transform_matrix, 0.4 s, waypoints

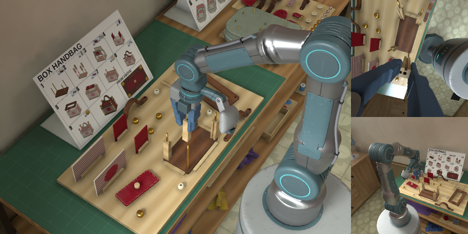R 368 77 259, 1 1 -100, -99 -15 -1, 19. Camera -260 774 1404, 45 -46 -76, -71 -70 0
matrix: 0.155 -0.988 0.010 0.368 -0.988 -0.155 0.007 0.077 -0.005 -0.011 -1.000 0.259; gripper: 0.019

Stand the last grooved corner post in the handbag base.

matrix: 0.163 -0.987 -0.005 0.365 -0.987 -0.163 -0.007 0.076 0.006 0.006 -1.000 0.151; gripper: 0.000
